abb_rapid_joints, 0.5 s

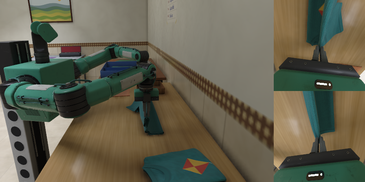R joints 97 27 -88 87 96 -95 -42, 636 -97 108, 1 1 -100, 97 22 1, 4. L joints 118 59 -111 108 104 -89 -30, 545 327 118, 0 0 -100, -97 -23 0, 5. Torso joints 473. Base. Camera 765 -989 497, -18 94 -29, 98 19 -2
T_ROB_R: MoveAbsJ [97.2,26.8,-87.8,87.3,95.8,-94.9,-42.1], vmax, fine, tool0;
T_ROB_R: g_MoveTo 4.5;
T_ROB_L: MoveAbsJ [117.6,58.5,-110.6,107.7,104.5,-88.8,-30.1], vmax, fine, tool0;
T_ROB_L: g_MoveTo 5.0;
Set_torso [472.5];
Set_base [0.0,0.0,0.0];

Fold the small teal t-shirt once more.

T_ROB_R: MoveAbsJ [98.8,23.5,-86.8,79.9,96.4,-97.0,-45.9], vmax, fine, tool0;
T_ROB_R: g_MoveTo 6.4;
T_ROB_L: MoveAbsJ [119.0,55.5,-109.9,100.5,106.5,-91.4,-34.2], vmax, fine, tool0;
T_ROB_L: g_MoveTo 6.4;
Set_torso [473.9];
